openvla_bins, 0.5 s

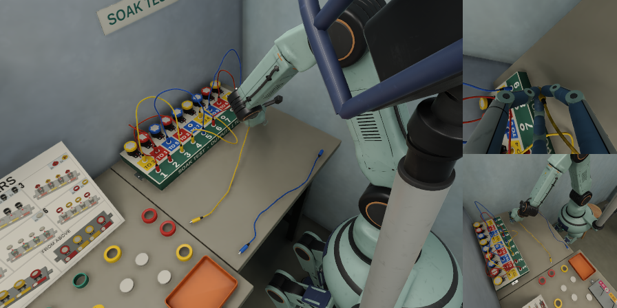R 84 -133 1048, 19 0 98, -15 99 3, 5, tips 0 -8 145, 10 5 145, -10 5 145. Base. Camera 781, -3 -65 -76

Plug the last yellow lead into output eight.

111 107 132 55 116 130 17 128 128 128 128 128 128 128 129 128 128 128 128
